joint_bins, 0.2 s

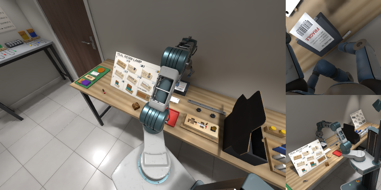R joints 37 31 27 79 0 59 -5, 383 -567 160, 10 -24 -96, 44 -86 26, 82, tips 0 -125 137, 29 0 158, 0 -24 99, -54 0 158. Torso joints 588. Base. Camera 3 115 699, 53 -41 -74, -61 -79 0

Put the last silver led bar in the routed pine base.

139 98 175 66 134 154 140 130 128 128 128 128 128 128 128 128 128 128 128 128 128 128 128 128
